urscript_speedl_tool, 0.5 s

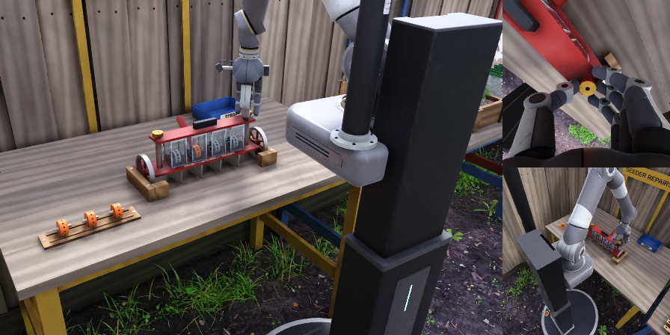R 8 538 1392, 0 100 0, 11 0 99, 25, tips 0 -23 176, 30 19 177, 0 26 179, -30 15 177. Base. Camera 719, 2 47 88, 100 -4 0

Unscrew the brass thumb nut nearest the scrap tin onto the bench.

speedl(in_tool([-0.003, 0.002, 0.000, 0.01, 0.01, -2.07]), a=5)
rq_move(237)
set_thumb([0.000, 0.008, -0.002])
set_index([0.000, -0.003, 0.001])
set_middle([0.000, -0.005, -0.001])
set_ring([0.000, -0.004, 0.000])
set_base([0.000, 0.000, 0.000])
